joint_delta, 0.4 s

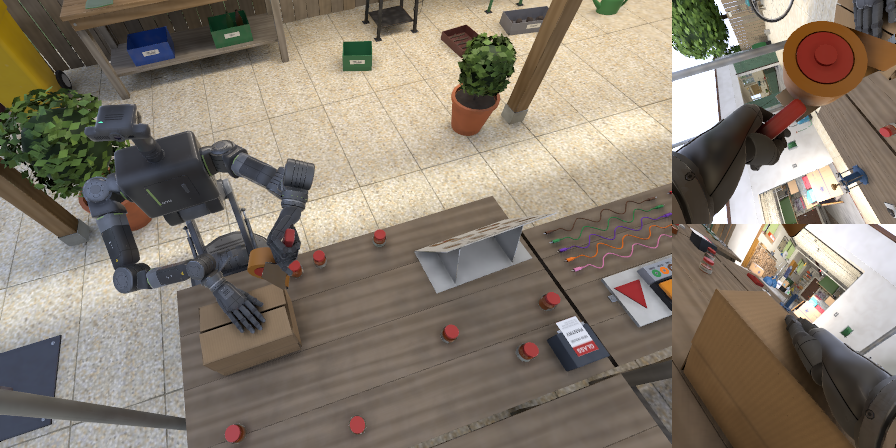R joints 67 1 -62 85 14 -66 46, 592 147 149, 38 18 -91, 82 40 42, 29, tips 53 105 73, 27 144 96, 4 153 102, -18 145 98, -40 121 88. L joints 104 32 -25 53 69 -84 -94, 673 345 521, 88 15 -46, -15 99 3, 0, tips 21 -67 103, 22 -70 127, 5 -29 83, -8 -27 74, -18 -27 78. Torso joints 249. Base. Camera 1065 341 1281, -52 15 -84, 35 94 -5

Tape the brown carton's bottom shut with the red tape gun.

R481501491488488516504501t502498501i500498503m500500500l499502496 L505498499491501498502500t499485486i499514497m501503494r500500498l503500498 B500500500
